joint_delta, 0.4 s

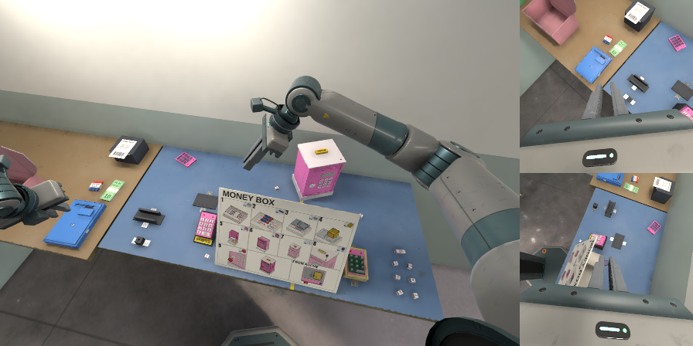R joints 60 31 -62 106 -103 78 -18, 592 -20 337, 6 50 -86, 99 -11 0, 11. L joints 46 80 -66 127 -138 74 85, 515 505 290, 43 25 -87, 51 -86 0, 20. Torso joints 917. Base. Camera 131 -5 856, 63 -7 -78, -10 -99 0

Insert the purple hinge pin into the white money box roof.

R509522513504520508495495 B500500500
